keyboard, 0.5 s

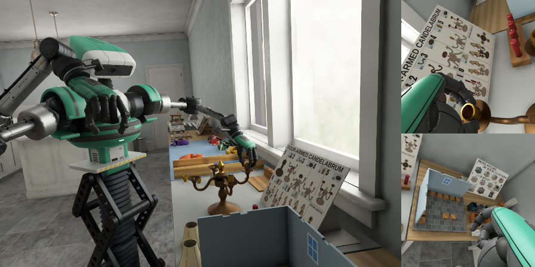R -227 75 611, 0 100 1, 92 1 -38, 40, tips 15 9 117, 15 85 118, 6 43 74, -10 40 66, -22 39 59. L 183 341 1136, 0 100 1, -69 -1 73, 21, tips 15 -29 124, 24 -65 125, 6 -66 125, -10 -41 57, -21 -41 52. Base. Camera 538, -1 16 99, 100 8 0

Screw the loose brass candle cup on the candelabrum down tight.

L> d2 e43 x15 thumb 0 1 0 ring -1 -2 -1 little 0 -1 -1
